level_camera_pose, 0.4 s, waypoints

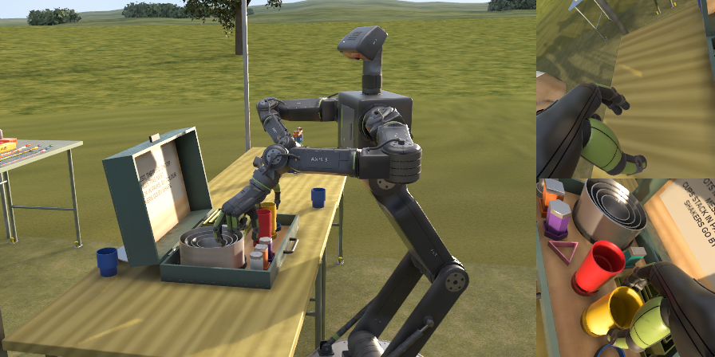R -14 551 1789, 0 100 -2, -84 -1 -55, 56, tips 15 12 124, 24 82 125, 6 82 125, -10 43 56, -22 42 51. L -84 475 1290, 1 100 0, 95 -1 32, 70, tips 15 -4 124, 24 -89 125, 7 -89 125, -10 -40 66, -21 -39 60. Base. Camera 668, 0 24 97, 100 2 0
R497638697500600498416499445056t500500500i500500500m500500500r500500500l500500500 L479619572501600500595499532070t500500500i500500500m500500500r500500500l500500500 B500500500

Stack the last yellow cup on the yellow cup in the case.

R497638697500600498416499445072t500492500i500507500m500507500r500500503l500498503
